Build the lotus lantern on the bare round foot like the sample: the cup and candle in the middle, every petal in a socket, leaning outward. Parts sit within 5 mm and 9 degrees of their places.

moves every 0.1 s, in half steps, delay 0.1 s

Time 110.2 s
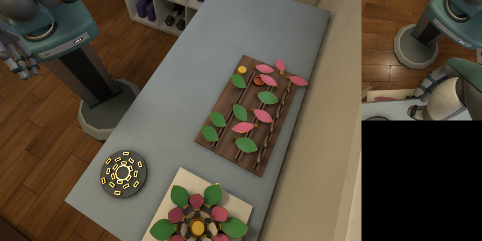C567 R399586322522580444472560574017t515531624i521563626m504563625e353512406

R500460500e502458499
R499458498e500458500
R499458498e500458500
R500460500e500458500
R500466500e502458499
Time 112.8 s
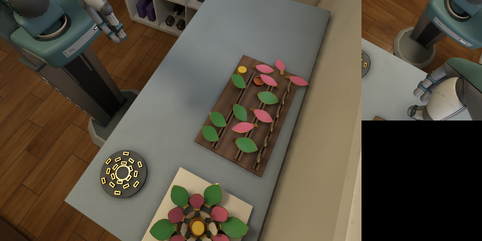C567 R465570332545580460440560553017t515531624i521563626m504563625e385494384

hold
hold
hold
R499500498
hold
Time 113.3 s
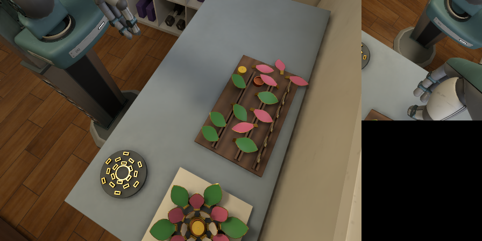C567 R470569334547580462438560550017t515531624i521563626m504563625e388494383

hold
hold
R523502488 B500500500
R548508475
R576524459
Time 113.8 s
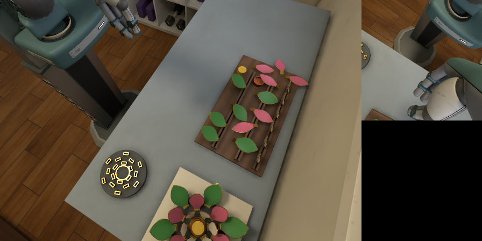C567 R471570333547580462438560550017t515531624i521563626m504563625e390494382

R590542452
R588566452
R579588457
R563604465
R551614472
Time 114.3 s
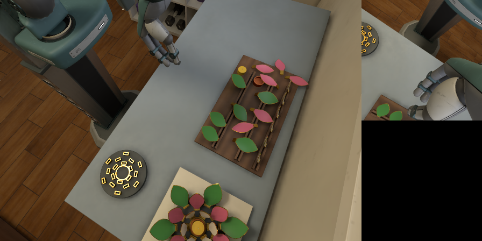C567 R493584322546580462438560550017t515531624i521563626m504563625e414498370

R538620478
R529624483
R523628488
R516628492
R511628495
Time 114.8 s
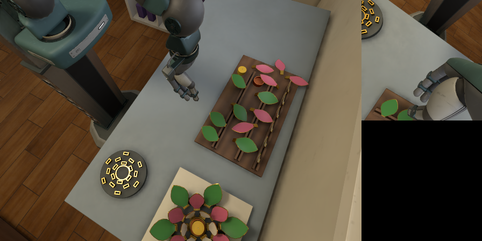C567 R503616317546580462438560550017t515531624i521563626m504563625e432510360

R507628496
R505624497
R505612497
R512580492
R519548488
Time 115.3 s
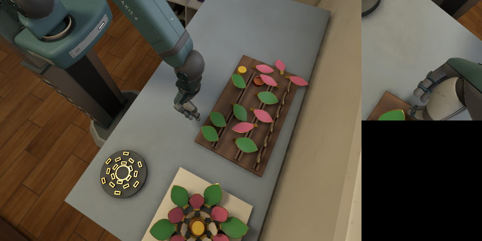C567 R506648315547580462438560550017t515531624i521563626m504563625e447525352

R515520490
R505506497
hold
hold
R511506490
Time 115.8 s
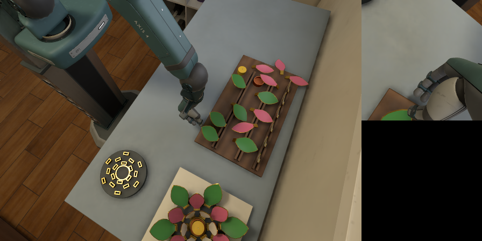C567 R508655314547580462438560550017t515531624i521563626m504563625e451531350

R522514482
R527518479
R527518482500502500500
R523514484
R520512487
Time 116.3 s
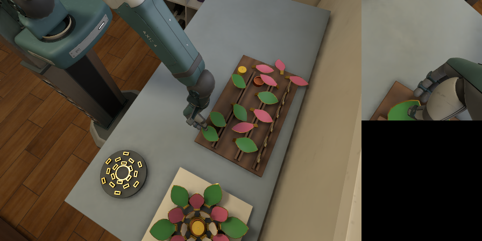C567 R513658310546580462438560551017t515531624i521563626m504563625e454537348

R512508492
hold
hold
Rt500505500i500494500m500495500
hold
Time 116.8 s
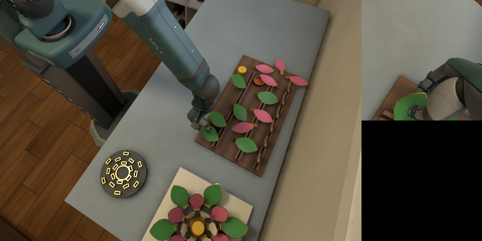C567 R516660308547580462438560551017t515531624i521563626m504563625e455540347

Rt500505500i500493499
Rt500505500i500493499m500495500
Rt500505500i500494500m500495500
Rt500505500i500495500m500495500
Rt500500499i500500499m500495500
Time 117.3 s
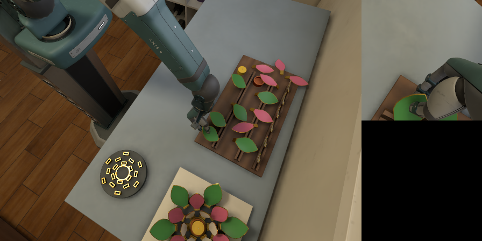C567 R516660308547580462438560551003t515537625i521554626m504556625e455540347

Rt500504498i500497498m500499499
Rt501509497i499495498m500499499
Rt501510497
Rm500498499
R500496500i500494498
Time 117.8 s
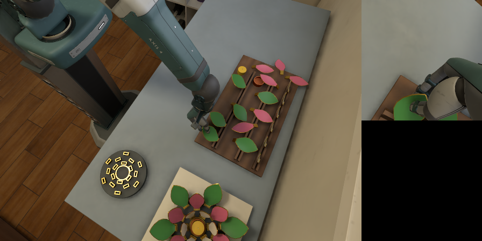C567 R516660308547580462438560551001t515538624i521554626m504555626e455540347

R500490500t501507498
R500484500
R500480500
R500476500
R500474500
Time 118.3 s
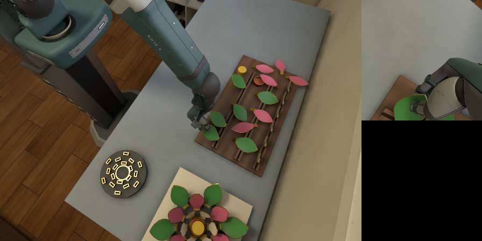C567 R516657308547580462438560551001t515538624i522553626m504555625e454538347

R500482500
hold
hold
R500500500
R497496499
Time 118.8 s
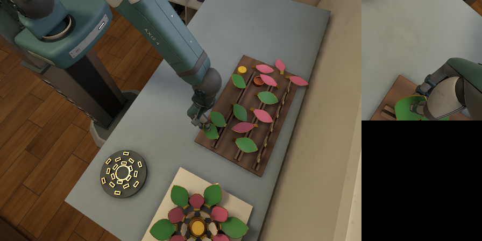C567 R516654308547580462438560551000t515538624i522553625m504555625e453536348

R494472496500506500500
R485446488500516500500
R459428469500542500500
R436424450500570500500
R417436439500592500500
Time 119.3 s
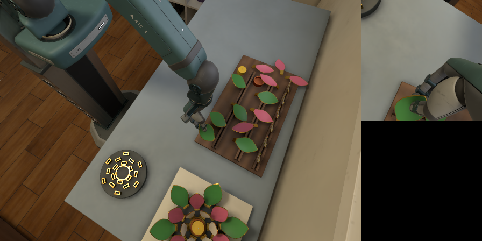C567 R510642303537580452451561563000t515538624i522552625m504555625e449530348

R408452435500602500500
R405466438501604502500
R409476441500606500500
R412484446500606500500
R416488451500606500500
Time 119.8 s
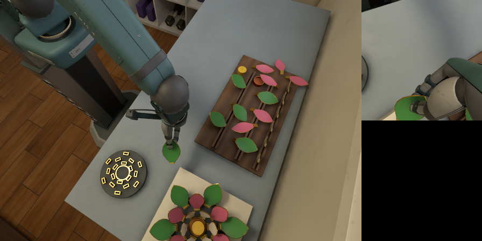C567 R484631286484580442522560577000t515538624i522552625m504555625e436521342

R420492454500606500500
R424494453500606500500
R429496453500606500500
R435498452500606500500
R440500452500604500500
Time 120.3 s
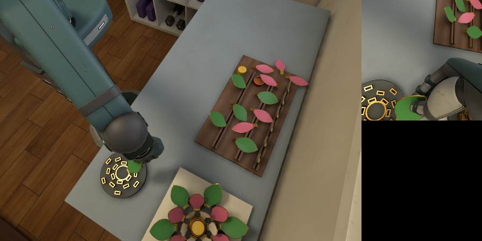C567 R462629275443580481576560525000t515538624i522552625m504555625e427521334

R443502451500604500500
R448504446500606500500
R450504442500606500500
R452506437500606500500
R453508434499604498500
